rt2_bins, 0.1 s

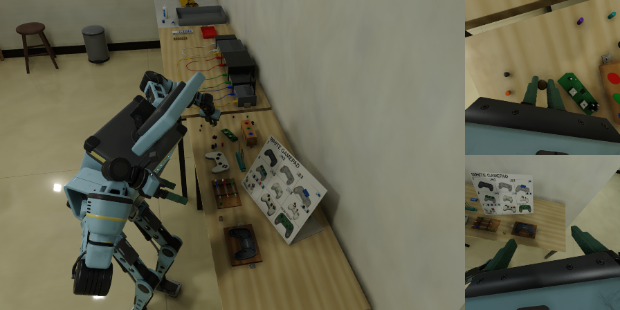R 363 -213 480, 66 45 -61, 72 -62 32, 110. L 56 732 51, 1 40 -92, 100 2 2, 19. Base. Camera 834 -958 1364, -28 72 -64, 93 38 2

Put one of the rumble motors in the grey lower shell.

0 128 128 128 128 128 128 0 135 115 138 128 128 123 225 128 128 128
